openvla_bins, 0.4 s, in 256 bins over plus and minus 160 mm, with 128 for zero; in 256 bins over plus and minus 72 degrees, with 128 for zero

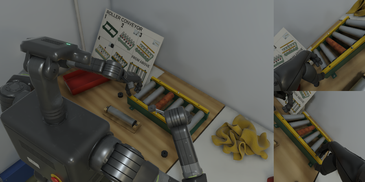R 169 154 1122, -2 68 73, 46 -65 61, 25, tips 15 27 124, 24 67 126, 6 67 125, -10 40 66, -22 39 59. L -17 5 1258, -1 68 73, -75 48 -46, 26, tips 15 -26 124, 23 -67 126, 6 -68 126, -10 -41 66, -21 -39 59. Base. Camera 1026, 1 -68 -73

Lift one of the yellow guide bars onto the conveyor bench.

136 120 140 128 142 143 68 128 128 128 128 128 128 128 128 128 128 128 128 128 128 128 140 138 123 129 122 121 69 128 128 128 128 128 128 128 128 128 128 128 128 128 128 128 128 128 128
